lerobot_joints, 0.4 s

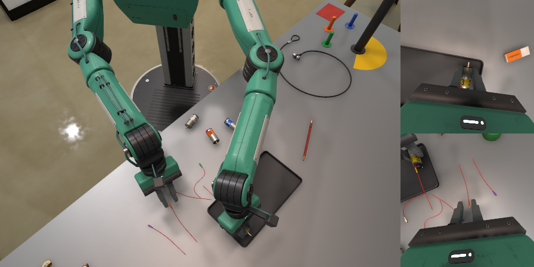R joints 82 -16 -71 29 65 -63 2, 813 185 47, 38 31 -87, 66 -75 2, 20. L joints 85 24 -87 35 -111 79 -113, 855 404 21, 20 27 -94, 81 -59 0, 24. Torso joints 509. Camera 1028 307 814, -50 -8 -86, -15 99 0
{"right_j1.pos": 81.7, "right_j2.pos": -15.9, "right_j3.pos": -71.4, "right_j4.pos": 29.3, "right_j5.pos": 65.5, "right_j6.pos": -63.2, "right_j7.pos": 2.3, "right_grip.pos": 18, "left_j1.pos": 85.5, "left_j2.pos": 24.1, "left_j3.pos": -87.0, "left_j4.pos": 34.9, "left_j5.pos": -111.4, "left_j6.pos": 78.8, "left_j7.pos": -112.8, "left_grip.pos": 22, "t1.pos": 509.1}

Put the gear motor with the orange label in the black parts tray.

{"right_j1.pos": 81.7, "right_j2.pos": -15.9, "right_j3.pos": -71.4, "right_j4.pos": 29.4, "right_j5.pos": 65.5, "right_j6.pos": -63.2, "right_j7.pos": 2.3, "right_grip.pos": 18, "left_j1.pos": 85.5, "left_j2.pos": 24.0, "left_j3.pos": -87.1, "left_j4.pos": 34.9, "left_j5.pos": -111.4, "left_j6.pos": 78.9, "left_j7.pos": -113.1, "left_grip.pos": 35, "t1.pos": 509.0}
